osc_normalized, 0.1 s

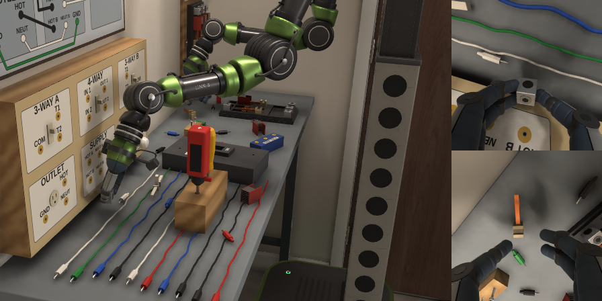R 510 -76 919, -3 -3 -100, -65 -76 4, 37, tips 0 -28 145, 12 26 147, -12 26 147. L 501 635 904, 37 -8 -92, -15 98 -15, 20, tips 0 19 145, 12 -18 146, -12 -18 147. Base. Camera -35 1703 1492, 22 -90 -38, -97 -25 4

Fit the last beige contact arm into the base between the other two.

[0.005, 0.002, -0.009, 0.000, 0.000, 0.000, 0.41, 0.000, 0.000, 0.000, 0.000, 0.000, 0.000, 0.000, 0.000, 0.000, 0.000, 0.000, 0.000, 0.000, 0.000, 0.000, 0.91, 0.000, 0.000, 0.000, 0.000, 0.000, 0.000, 0.000, 0.000, 0.000, 0.000, 0.000, 0.000]
